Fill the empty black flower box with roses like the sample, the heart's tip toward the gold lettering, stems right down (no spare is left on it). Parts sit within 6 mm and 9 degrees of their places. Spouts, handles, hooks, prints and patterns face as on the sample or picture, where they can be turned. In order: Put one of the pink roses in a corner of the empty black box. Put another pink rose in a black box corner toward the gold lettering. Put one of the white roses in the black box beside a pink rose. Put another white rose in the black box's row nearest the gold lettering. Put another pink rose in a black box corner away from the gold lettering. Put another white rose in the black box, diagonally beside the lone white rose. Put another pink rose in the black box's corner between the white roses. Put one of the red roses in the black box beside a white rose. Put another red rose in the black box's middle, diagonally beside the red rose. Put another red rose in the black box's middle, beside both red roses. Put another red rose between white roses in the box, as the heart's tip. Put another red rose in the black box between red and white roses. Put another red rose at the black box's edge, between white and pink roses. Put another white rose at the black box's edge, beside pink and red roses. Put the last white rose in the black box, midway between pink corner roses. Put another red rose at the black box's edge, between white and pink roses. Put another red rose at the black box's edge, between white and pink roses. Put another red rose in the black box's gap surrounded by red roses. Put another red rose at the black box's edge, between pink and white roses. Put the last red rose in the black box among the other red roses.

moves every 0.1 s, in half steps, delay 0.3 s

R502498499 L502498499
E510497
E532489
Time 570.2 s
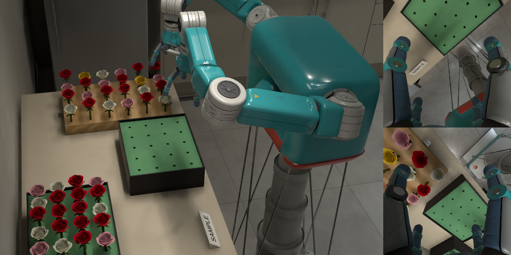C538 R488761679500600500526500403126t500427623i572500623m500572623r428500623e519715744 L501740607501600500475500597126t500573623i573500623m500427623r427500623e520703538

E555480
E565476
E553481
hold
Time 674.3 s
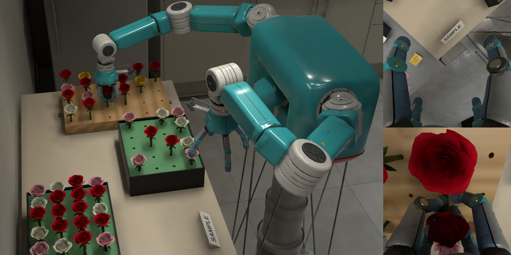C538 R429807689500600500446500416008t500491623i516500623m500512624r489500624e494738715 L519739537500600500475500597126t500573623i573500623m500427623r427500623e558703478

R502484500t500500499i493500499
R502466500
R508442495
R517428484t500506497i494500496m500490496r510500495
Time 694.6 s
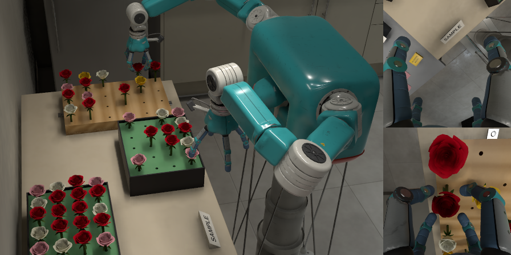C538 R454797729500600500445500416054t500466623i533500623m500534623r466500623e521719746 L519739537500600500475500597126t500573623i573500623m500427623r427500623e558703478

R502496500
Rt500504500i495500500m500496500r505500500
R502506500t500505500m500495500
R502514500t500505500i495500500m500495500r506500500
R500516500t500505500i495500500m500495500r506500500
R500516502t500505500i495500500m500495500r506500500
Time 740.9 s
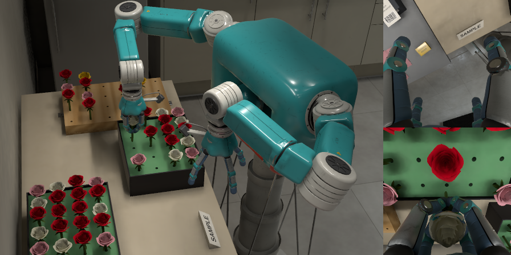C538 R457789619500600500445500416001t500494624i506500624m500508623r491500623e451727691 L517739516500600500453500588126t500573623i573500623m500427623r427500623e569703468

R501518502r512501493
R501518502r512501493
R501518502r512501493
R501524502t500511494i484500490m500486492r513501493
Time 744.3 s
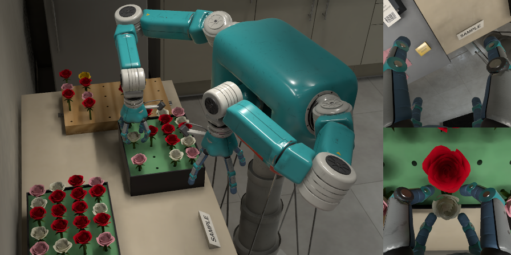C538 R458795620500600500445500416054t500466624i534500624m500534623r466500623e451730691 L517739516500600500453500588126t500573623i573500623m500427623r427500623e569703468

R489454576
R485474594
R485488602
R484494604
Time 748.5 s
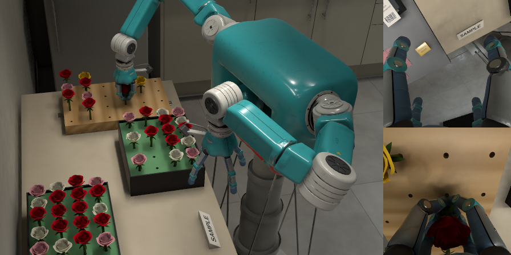C538 R445807692500600500445500416005t500494624i509500624m500512624r490500624e484705729 L517739516500600500453500588126t500573623i573500623m500427623r427500623e569703468

R501462497t500510494m500486492
R501436490
R503414480r512500493
R504406466
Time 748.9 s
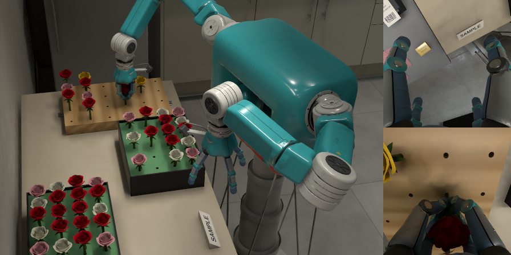C538 R445806692500600500445500416003t500495623i506500624m500511623r492500623e485704729 L516739516501600500453500588126t500573623i573500623m500427623r427500623e569703468

R506408451
R507418437
R508428423
R511442412
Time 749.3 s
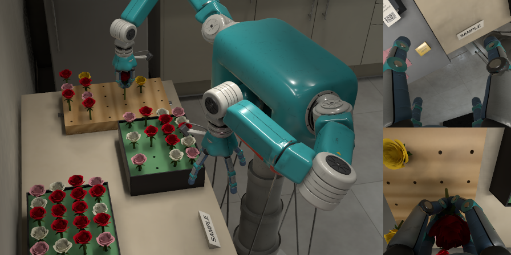C538 R445789688500600500445500416002t500495623i507500624m500511623r492500623e490696729 L517739516500600500453500588126t500573623i573500623m500427623r427500623e569703468

R515454406m500486492
R519466401r511501494e433540468
R523476399r511501494e426538456
R526484397r511501494
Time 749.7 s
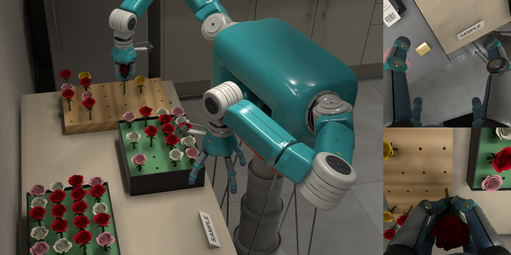C538 R447774671500600500445500416002t500496623i506500623m500511623r492500623e486697728 L517739516500600500453500588126t500573623i573500623m500427623r427500623e569703468

R531488397r511501494
R534492400r511501494
R538496402r511501494
R541500403r511501494
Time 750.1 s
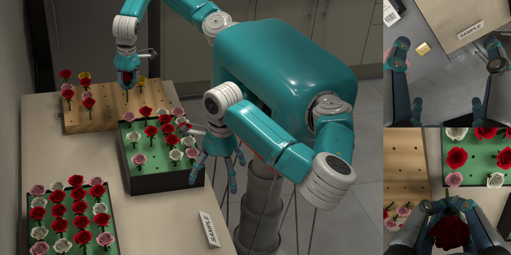C538 R452768649500600500445500416002t500496623i506500623m500511623r492500623e470706718 L517739516500600500453500588126t500573623i573500623m500427623r427500623e569703468

R543504404r511501494
R546508405r511501494
R550512407r511501494e465520394
R552520411m501487493r511501494
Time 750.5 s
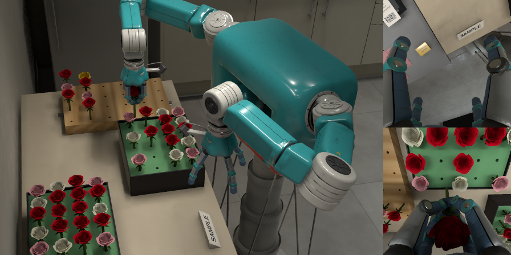C538 R459768627500600500445500416002t500496623i506500623m500511623r492500623e455715699 L517739516500600500453500588126t500573623i573500623m500427623r427500623e569703468

R551530418m501487493r511502494
R543542436m501486493r511502494
R529548457m501486493r511502494
R515542478m501487493r511502494
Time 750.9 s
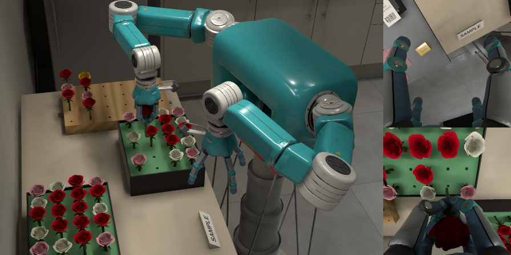C538 R470771606499600500445500416002t500496623i506500623m500511623r492500623e447720674 L517739516500600500453500588126t500573623i573500623m500427623r427500623e569703468

R508530493m501487493r511502494
R503514501m501486492r511502494
Rm501486492r511502494
Rm501486492r511502494
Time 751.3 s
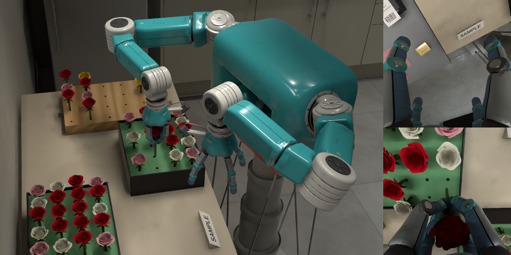C538 R476781595500600500445500416002t500496623i506500623m500511623r492500623e446727661 L516739516500600500453500588126t500573623i573500623m500427623r427500623e569703468

Rm501487493r511502494
R503500501m501487493r511502494
R504508500m501486492r511502494
R507518501m501486492r511502494
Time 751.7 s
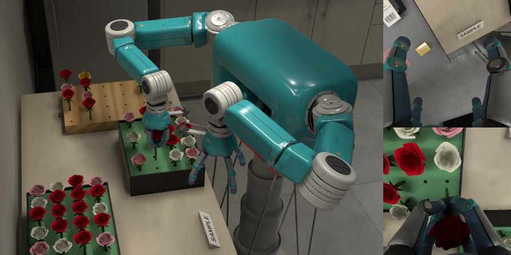C538 R477783595500600500445500416002t500496623i507500623m500511623r492500623e446729661 L517739516500600500453500588126t500573623i573500623m500427623r427500623e569703468

R507524501m501487492r510502494
R505524502m501487492r510502494
R503522501m501486492r511502494
R503520501m501486492r511503494
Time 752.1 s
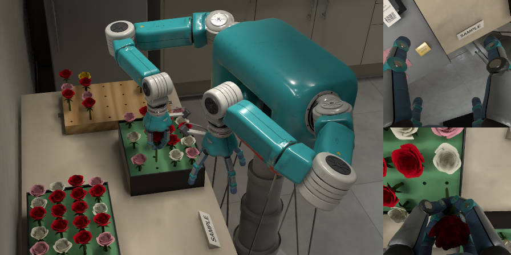C538 R477786595500600500445500416002t500495623i507500624m500511623r492500623e446730660 L517739516500600500453500588126t500573623i573500623m500427623r427500623e569703468

R501516502m501486493r510503495
R501516502m501487493r510503495
R502524504i485500491m501486492r511503494
R502530504t500511493i483500489m501484491r513503492
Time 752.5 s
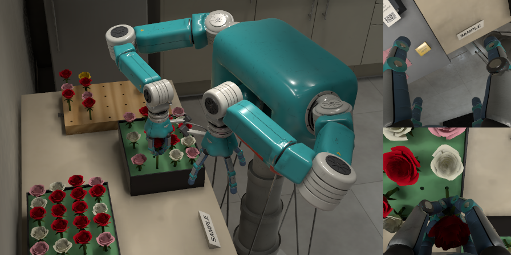C538 R478791595500600500445500416002t500496623i507500623m500511623r492500623e447734660 L517739516500600500453500588126t500573623i573500623m500427623r427500623e569703468

R500534504t500512492i481500488m501483490r514503491
R502534504i481500487m501482489r515503491
R504530503m501482489r515503491
R501524502m501482490r515503491
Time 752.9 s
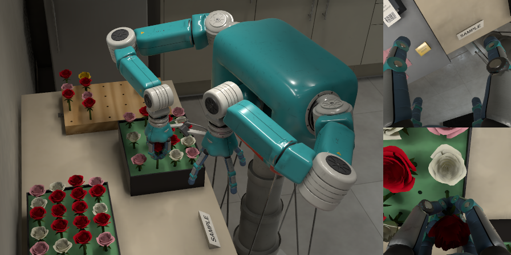C538 R478796595499600500445499416002t500495623i507500624m500510622r492500623e447737661 L517739516500600500453500588126t500573623i573500623m500427623r427500623e569703468

R501514502i481500488m502483490r515503491
Rm502483490r515503491
Rm502483490r515503491
Rm502483490r515503491
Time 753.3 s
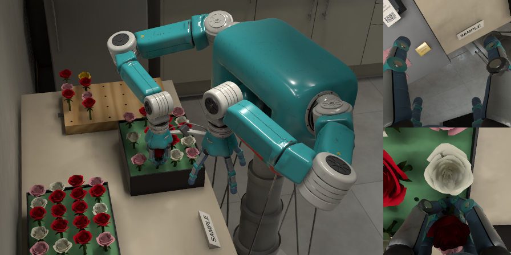C538 R478802596499600500445499416001t500495623i507500623m500510622r492500623e448740661 L517739516500600500453500588126t500573623i573500623m500427623r427500623e569703468

Rt500510494i485500491m501487492r512502493
R503498501t500503498i495500497m500495498r504501498
R503496501t500499500i501500500m500501500r499500500
R501492502t500497500i503500500m500502500r498500500
R501490502t500496500i504500500m500503500r497500500
R503488501t500496500i504500500m500503500r496500500
R503486501t500487500i512500500m500512500r488500500
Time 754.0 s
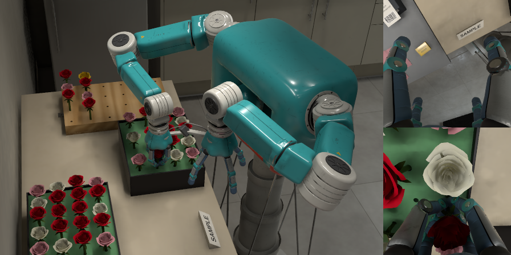C538 R478802596500600500445500416004t500494623i508500623m500512623r491500623e448740661 L516739516500600500453500588126t500573623i573500623m500427623r427500623e569703468

R501486502t500480500i519500500m500519500r481500500
R500486500t500477500i522500500m500521500r479500500
R500486500t500484500m500514500r485500500
R503484501t500490500m500506500
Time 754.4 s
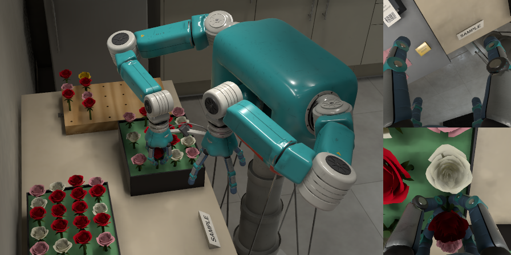C538 R478800596500600500445500416019t500486623i514500623m500518623r484500623e448739661 L517739516500600500453500588126t500573623i573500623m500427623r427500623e569703468

R503484501t500495500
R501482502t500498500
R501480502t500501500
R503478501
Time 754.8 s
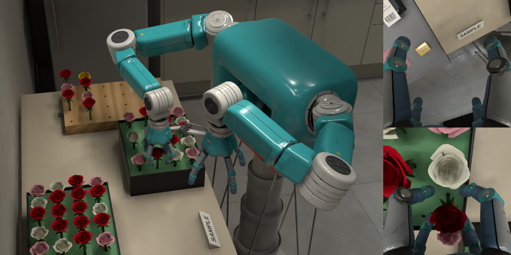C538 R478797596500600500445500416055t500466623i533500623m500534623r467500623e448738661 L516739516500600500453500588126t500573623i573500623m500427623r427500623e569703468

R503476501
R500468500
R497454504
R492442511
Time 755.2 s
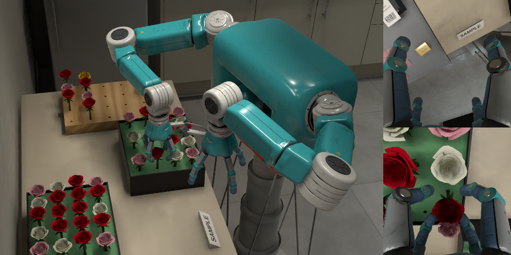C538 R478793596500600500445500416055t500466623i534500623m500534623r467500623e447736661 L516739516500600500453500588126t500573623i573500623m500427623r427500623e569703468

R473450535e495458546
R451464561
R437478577
R433488582
